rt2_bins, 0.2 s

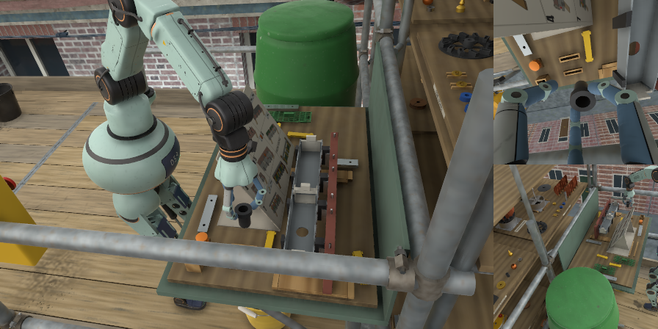R 425 -360 225, -2 -8 -100, 72 -69 4, 51, tips 0 -39 147, 26 15 147, -27 14 147. Base. Camera 622 -947 879, -21 73 -65, 98 18 -11

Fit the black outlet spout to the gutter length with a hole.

0 163 135 131 124 133 181 190 128 128 128 128 128 128 128 128 128 128 128 128
